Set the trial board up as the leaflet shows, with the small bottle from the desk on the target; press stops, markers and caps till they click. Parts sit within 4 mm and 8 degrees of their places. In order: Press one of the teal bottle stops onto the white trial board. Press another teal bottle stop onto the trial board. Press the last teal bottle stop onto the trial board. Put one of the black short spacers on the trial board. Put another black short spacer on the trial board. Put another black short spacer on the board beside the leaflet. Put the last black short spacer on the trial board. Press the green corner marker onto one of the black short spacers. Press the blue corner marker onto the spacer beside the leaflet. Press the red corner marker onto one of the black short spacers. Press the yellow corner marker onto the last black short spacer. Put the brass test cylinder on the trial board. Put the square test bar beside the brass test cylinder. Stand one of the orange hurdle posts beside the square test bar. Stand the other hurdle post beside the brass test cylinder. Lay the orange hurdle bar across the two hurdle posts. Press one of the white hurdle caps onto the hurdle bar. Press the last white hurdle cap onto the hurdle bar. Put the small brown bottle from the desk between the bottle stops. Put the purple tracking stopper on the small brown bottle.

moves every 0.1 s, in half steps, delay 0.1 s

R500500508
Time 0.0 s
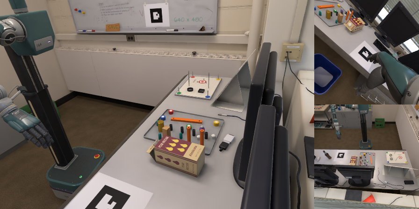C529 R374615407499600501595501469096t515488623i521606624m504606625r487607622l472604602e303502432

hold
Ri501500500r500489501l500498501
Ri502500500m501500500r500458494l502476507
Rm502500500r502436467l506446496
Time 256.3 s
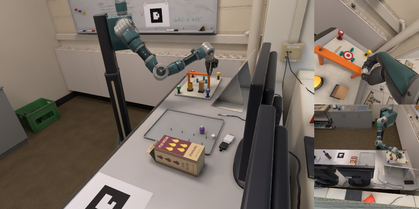C529 R580635593499600504550497587009t516534624i525559625m507558624r490543556l478541551e496610548

hold
R498498502t501520493i497491497m499492496
R500500502t500507498i499497499m500497499
Rt500499500i500501500m500501500
Rt500499500
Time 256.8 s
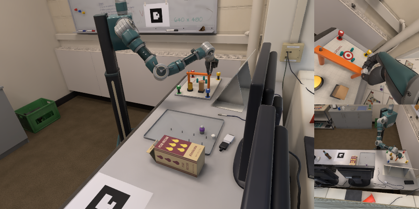C529 R580635593499600504550497587010t516534624i525560625m506558624r490543556l478541551e496610548

Rt500499500i500502500m500502500
R498494500t500498500i500502500m500503500
R496472498500502500500t500495500i500506500m500507500r500499501l500499501
R494448490500508500500t499494500i499507500m500507501r500499502l501498503
R489436470500522500500t499496500i499505500r500498506l501498505
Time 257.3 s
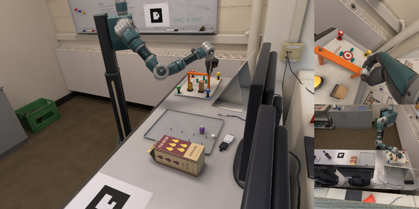C529 R580634593499600504550497586018t516530625i525564625m507562624r490543556l478541551e496610548

R486440445502538502500i499501501r500499504
R483458425502550504500i499499500e467506467
R481474417502556504500r500498503l500500502
R481488415502558502500m500501500r500498503
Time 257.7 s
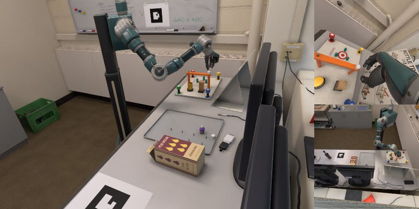C529 R579623586499600505565497576027t515526625i524568626m507567625r490541561l479539556e493609542

R481490413502558502500r500499503l500500502
R481494413502558502500r500500502l500500502
R481494413502558502500
R481494413504558502500r500501501l500500502
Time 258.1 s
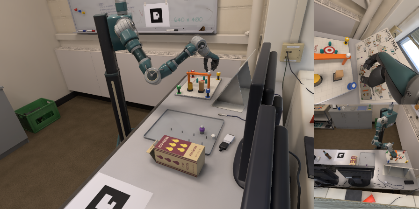C529 R576620568500600507590497544027t515525625i523567625m507568625r490539564l478539558e484612536

R479494413504558502500r500501501
R479494413502558500500e470510495
R481494415502560500500
R481494415502560500500
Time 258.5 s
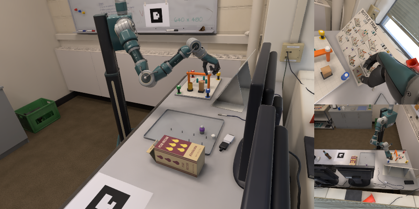C529 R572620548502599510600498500027t515525625i523567625m507568625r490540566l478539560e476613533

R481496415504558500500
R479500415502558500500
R479508415502558500500
R479520415502560500500
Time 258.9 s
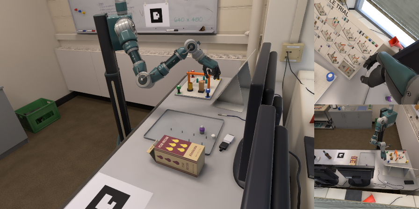C529 R569619530506599511592499460027t515525625i523567625m507568625r490540566l478539560e472615533

R481530415502560498500
R481538415502558498500
R481542415502558498500
R479542415502558498500
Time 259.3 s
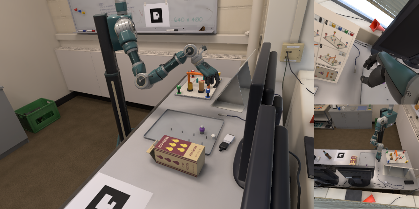C529 R566623515511599510571499430027t515525625i523567625m507568625r490540566l478539560e470617535

R481542417500560496500
R481540417500560496500
R481540417500558498500
R481540417500558498500
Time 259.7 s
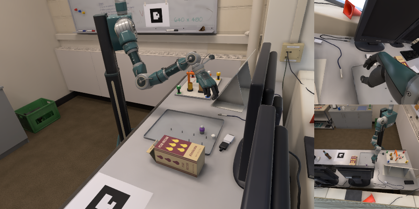C529 R563632498516598506538500407027t515525625i523567625m507568625r490540566l478539560e472618538

R481542417498558496500
R483542417498560496500e536480495
R483540417498560496500
R483538417498558496500
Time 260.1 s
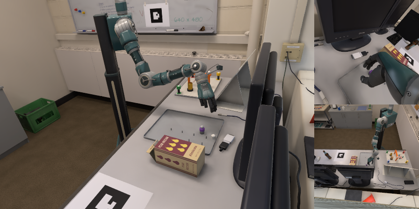C529 R559642478520598499493500400027t515525625i523567625m507568625r490540566l478539560e478616539

R483542419498556496500
R485550427498552496500
R486556439498544498500
R489554464498530498500
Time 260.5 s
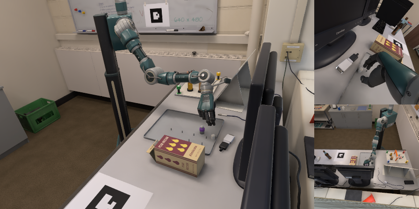C529 R556651461520598491456500410027t515525625i523567625m507568625r490540566l478539560e488609536

R495542482
R496524498498504500500
hold
hold
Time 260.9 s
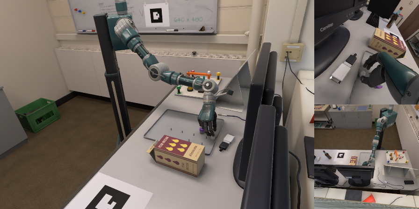C529 R555660456519597487444500417027t515525625i523567625m507568625r490540566l478539560e493603534

hold
R498498502
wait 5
R496496502
hold
hold
hold
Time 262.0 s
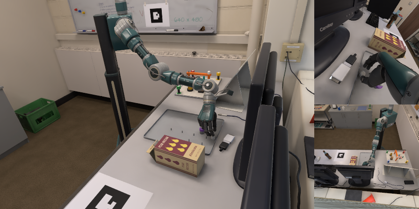C529 R555660456519597487444499417027t515525625i523567625m507568625r490540566l478539560e493603534

R498508504
R498520504500502498500
R498526504
R498518502
R498508502
